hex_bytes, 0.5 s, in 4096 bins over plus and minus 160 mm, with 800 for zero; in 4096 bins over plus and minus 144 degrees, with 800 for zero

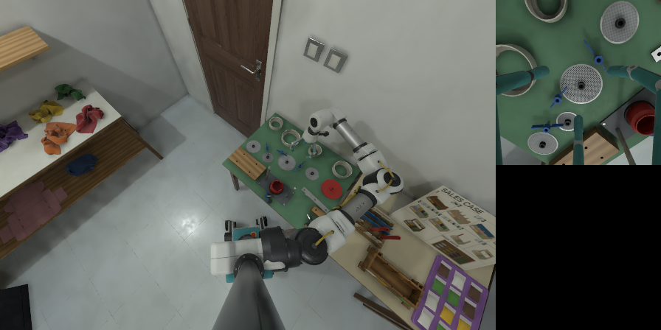R 330 911 491, 0 100 0, -47 0 -88, 95, tips 0 -54 200, 47 27 200, -46 27 199. Base. Camera 1079, -1 92 39, 100 1 0

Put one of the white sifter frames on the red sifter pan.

A105099C78008007F86E88007E68068108098067EB80980D8008027FF
